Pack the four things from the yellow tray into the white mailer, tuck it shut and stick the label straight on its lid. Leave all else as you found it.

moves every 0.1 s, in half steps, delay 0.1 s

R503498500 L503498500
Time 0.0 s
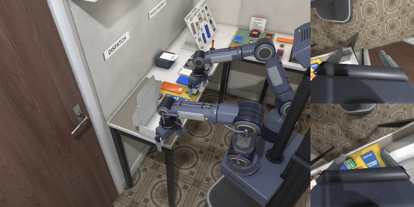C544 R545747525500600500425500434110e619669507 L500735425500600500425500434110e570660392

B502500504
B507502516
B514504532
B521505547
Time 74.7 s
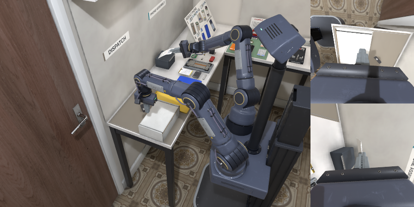C544 R508734617411533530468406511000e604670548 L473743485500600500411500545000e530670433

R462450407492482480500
R468456401491484481500
R473464394492484483500
R481478389493488487500
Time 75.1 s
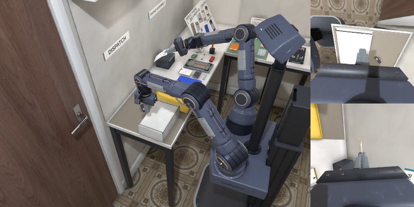C544 R501725600413545519456411511000e605666541 L473743485500600500411500545000e530670433

R487490389496492493500
R491498388499496496500
R493504389
R495510389501502501500
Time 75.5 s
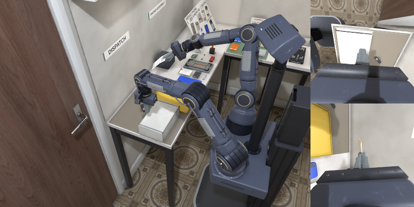C544 R498722575415552512449414511000e612662533 L473743485500600500411500545000e530670433

R497514394501504504500
R499512416501504504500
R501510436501502504500
R500508448501502504500
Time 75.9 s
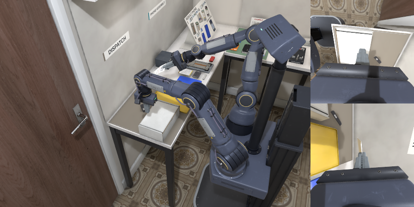C544 R497725556414549515452413511000e615661530 L473743485500600500411500545000e530670433

R500508450501504504500e496496487
R499510435501506504500e489494483
R499516411504506507500e484494482
R499522397505508509500e472494485
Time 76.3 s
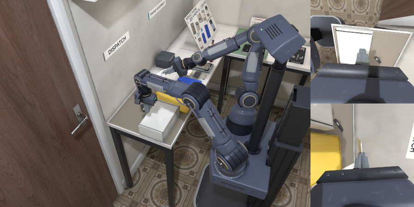C544 R497728544413546518455411512000e614660527 L473743485500600500411500545000e530670433

R498524392505510512500
R499524394505512512500
R501524395505512512500
R499526397507512513500
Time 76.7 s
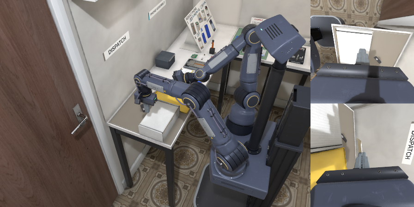C544 R496733522412539526463408511000e603658522 L473743485500600500411500545000e530670433

R498526395507514516500
R498530398508514517500
R499530405508516517500
R501528425508516517500
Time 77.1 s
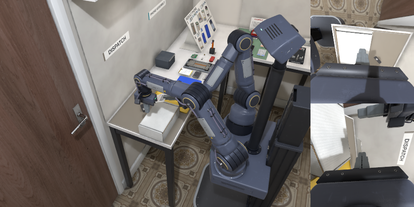C544 R496739501411528536474404510000e582660504 L473743485500600500411500545000e530670433

R500524448507516516500
R501528469504510513500
R500536489503504506500
R504540499 L509504513
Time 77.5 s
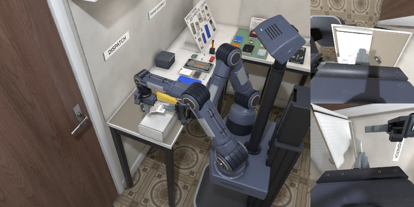C544 R496746491413518545484402508000e570666490 L473743485500600500411500545000e530670433

R506538500 L520514533
R507534499 L529522552
R510530496 L535528563
R510524496 L531534556
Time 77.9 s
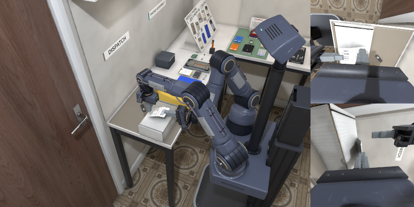C544 R496754491413517545484402508000e564671485 L477746492500600500411500545000e530672438

R512524495 L523540539500502500500e503514535
R507516496 L512538519
R506506497 L505532506
L503520500
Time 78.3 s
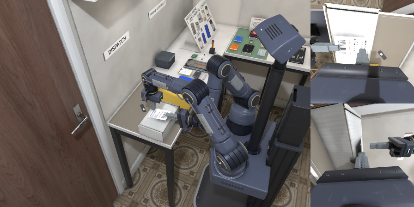C544 R498758490413517545484402508000e562673483 L480754499500600500411500546000e530674443

hold
hold
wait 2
R501500501
hold
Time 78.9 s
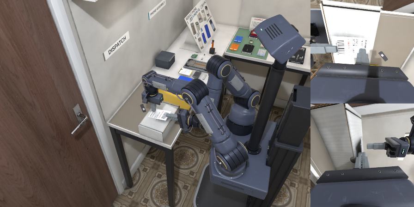C544 R498758490413517545484402508000e562673483 L480756499500600500411500546000e530674443

hold
L503502500
L501514501500502500500
L503524503
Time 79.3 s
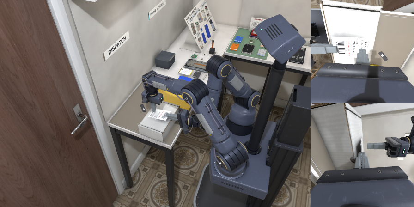C544 R498758490413517545484402508000e562673483 L480757499500600500411500546000e530675444

L501526501
R503500500499500501509 L503520500
R503496500 L503512500
R501494499500500500500 L503506500
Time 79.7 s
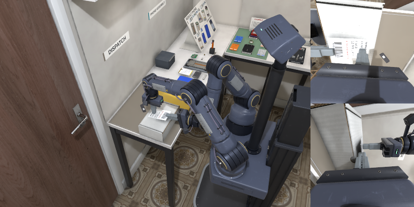C544 R498758490413517545485402508001e562673483 L480761500500600500411500546000e529676445

L503508500
hold
hold
R504498499
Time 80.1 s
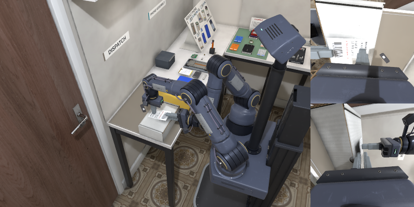C544 R498757490413518545484402508008e562673483 L480762500500600500411500546000e529676445

R522498491
R543496485
R555488495497500494500
R559478519493502487540
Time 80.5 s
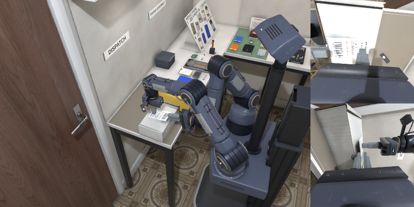C544 R504757488413518545484402508008e566670483 L480762500500600500411500546000e529676445

R555468547489502480540
R550462568487500474540 L503502500
R547458577484500471540 L503492500
R548458578484500471540 L506480497
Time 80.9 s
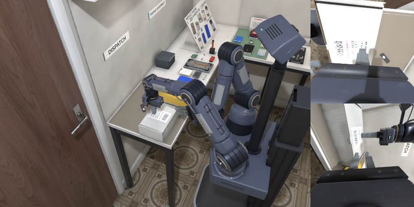C544 R513751497416532544472405515028e579661498 L480762500500600500411500547000e529676445

R548456578485500473540 L526476487
R547456574487500474540 L545482478
R540460564488500476539 L543498476
R534466554489500480500 L530512483
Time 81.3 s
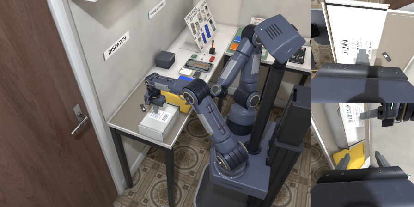C544 R524742515426555538452416526093e620660528 L486758497500600500411500547000e533671440

R526474539493500484500 L515522489
R517482527495500488500 L507522496
R509490513
hold
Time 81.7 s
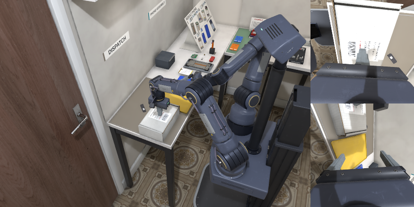C544 R528737522432564535443423530110e632664532 L489762495500600500411500546000e533671440

L500490500
L503480497
L523476487
L545484475
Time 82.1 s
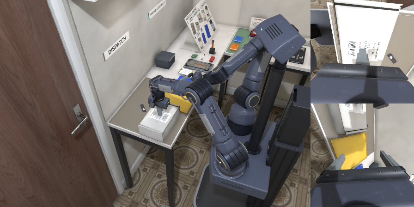C544 R529737523432564535443423530110e632664532 L489760495500600500411500546000e535669438

L546498476
L530512483
L516520491
L504520496
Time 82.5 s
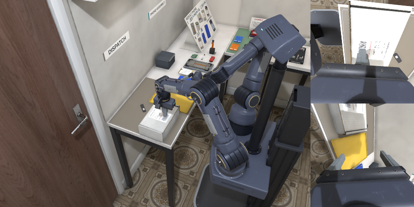C544 R529737523432564535443423530110e632664532 L497761491500600500411500547000e538666435

L503514497
hold
hold
L501476499
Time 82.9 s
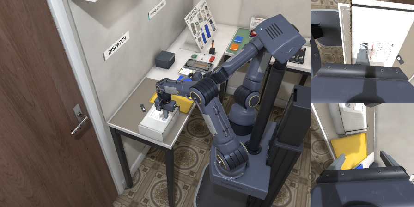C544 R529737523432564535443423530110e632664532 L497763491500600500411500546000e537667435

L500446494e516488485
L495422480
L489418461500500500540
L481424444500500500540
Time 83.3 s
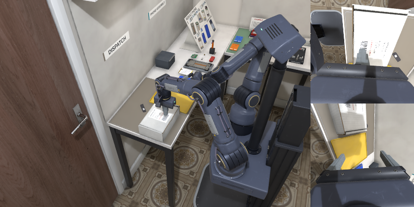C544 R529737523432564535443423530110e632664532 L497751489500600500411500546000e541663429

L475434433500500500540
L478444433500500500540
L481454441500500500540
L486466456500500500540
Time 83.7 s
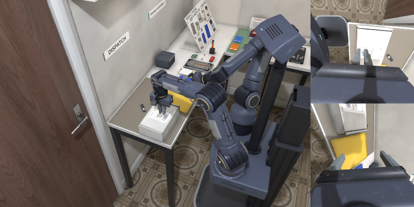C544 R529737523432564535443423530110e632664532 L492738476500600500411500546024e543661418

L491478473500500500540
L498488486499500501540
L500494494499500501540
L503498497500500500535
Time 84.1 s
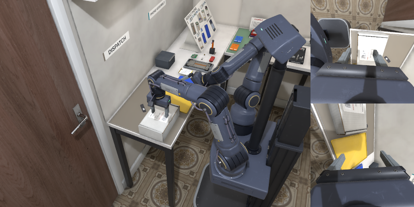C544 R529737523432564535443423530110e632664532 L490734471500600500412500547082e543660415

L501500499
hold
hold
hold
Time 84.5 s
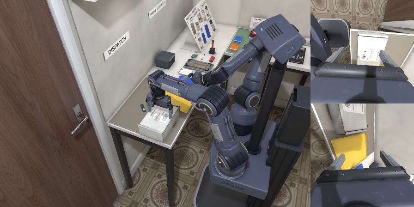C544 R529737523432564535443423530110e632664532 L490734471500600500411500546110e543660415

hold
hold
hold
hold
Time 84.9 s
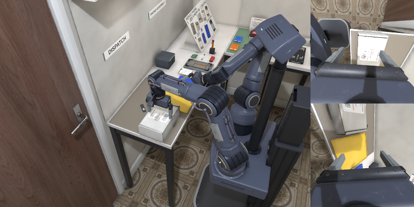C544 R529737523432564535443423530110e632664532 L490734471500600500411500547110e543660415

hold
hold
hold
hold
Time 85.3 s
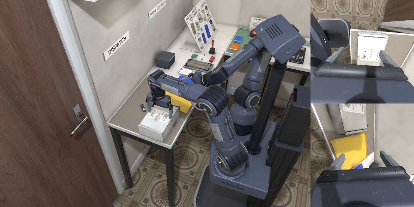C544 R529737523432564535443423530110e632664532 L490734471500600500411500547110e543660415

done
